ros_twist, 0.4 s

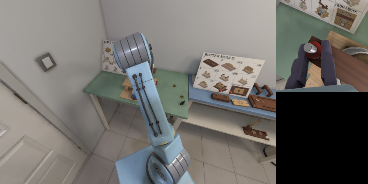R 716 -76 238, 80 -6 -60, -7 -100 0, 19. Base. Head -23 46. Camera 14 153 676, 64 -27 -72, -39 -92 0

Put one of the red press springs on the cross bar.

twist: {linear: {x: 0.000, y: 0.000, z: 0.000}, angular: {x: 0.00, y: -0.01, z: 0.00}}
gripper: {position: 0.034}
cmd_vel: {linear: {x: 0.000, y: 0.000}, angular: {z: 0.000}}
head: {pan: 0.00, tilt: 0.00}
